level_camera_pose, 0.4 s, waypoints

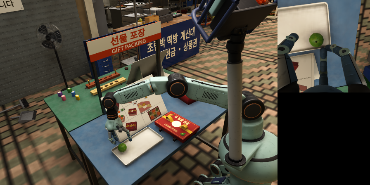R -201 794 804, 0 99 -17, -100 -1 -3, 54, tips 0 -80 145, 12 6 146, 10 -6 127. Base. Camera 877, -5 52 85, 100 9 0
R450698451500599483400499497054t500500500i500500500m500500500 B500500500

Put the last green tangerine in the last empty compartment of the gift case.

R450698451499599483400499497045t500508502i497498500m500500501
